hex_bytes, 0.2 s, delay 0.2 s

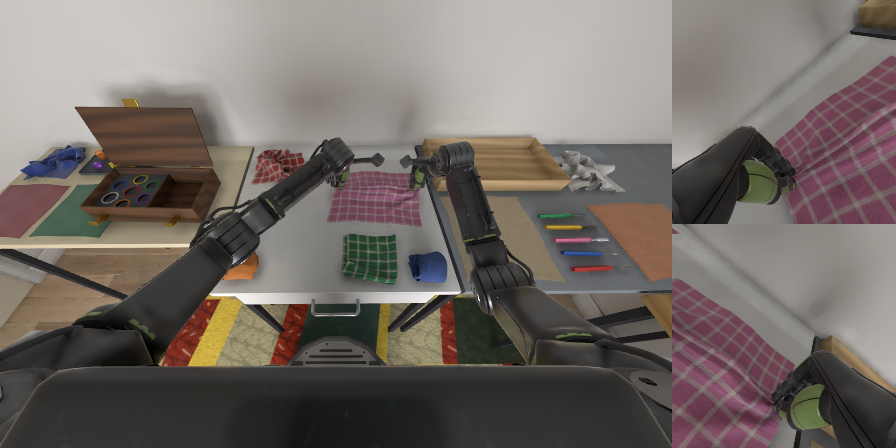R 257 534 524, 0 100 -1, 0 1 100, 0, tips 15 41 124, 22 50 126, 4 50 125, -13 47 121, -27 49 109. L 16 532 529, 0 100 0, 0 0 -100, 0, tips 15 -39 125, 21 -52 126, 5 -50 125, -13 -47 122, -28 -49 109. Base. Head 0 55. Camera 1362, 0 82 57, 100 0 0

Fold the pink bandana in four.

81B8217427CF803800FFF8008008008008008008008008008008008008008008007E87E673A82A7FD7F6FFF800800800800800800800800800800800800800800800800800800800800
